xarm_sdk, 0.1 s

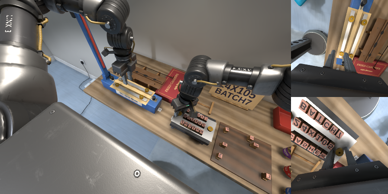R 472 44 77, 0 0 -100, -78 63 0, 33. L 431 330 209, 0 0 -100, 100 -1 0, 27. Base. Camera 114 38 625, 52 31 -80, 51 -86 0
right.set_servo_cartesian([472.0, 44.5, 77.4, -179.8, -0.1, -128.9])
right.set_gripper_position(254)
left.set_servo_cartesian([430.6, 330.3, 208.5, 179.9, 0.0, 89.2])
left.set_gripper_position(210)
base.move(0.0, 0.0, 0.0)

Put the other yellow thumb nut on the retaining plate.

right.set_servo_cartesian([472.0, 44.5, 77.4, -179.8, -0.1, -128.4])
right.set_gripper_position(299)
left.set_servo_cartesian([430.5, 330.3, 208.5, 179.9, 0.0, 89.2])
